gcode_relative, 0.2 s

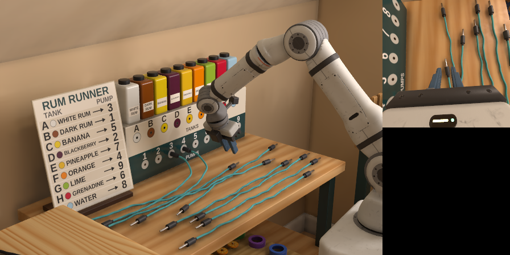R 610 -84 76, -5 -50 -87, -100 10 0, 23. Base. Camera -349 1429 799, 56 -76 -34, -80 -59 -1

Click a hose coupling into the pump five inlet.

G91 G1 X-0.7 Y-0.5 Z-8.3 A-0.3 B0.3 C-0.4 S23.2
